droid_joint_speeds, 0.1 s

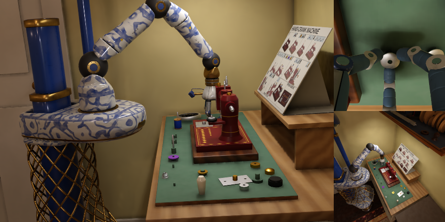R joints -35 46 8 98 -9 37 -34, 428 320 38, 0 0 -100, 13 99 0, 23, tips 0 -19 147, 18 10 146, -17 10 146. Torso joints 519. Base. Camera 952 -1275 482, -41 88 -23, 91 41 -7

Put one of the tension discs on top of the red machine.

[0.12, -0.47, 0.09, 0.09, 0.06, 0.38, -0.09, 0.94, 0.000, 0.000, 0.000, 0.000, 0.000, 0.000, 0.000, 0.000, 0.000, -0.001, 0.000, 0.000, 0.00]
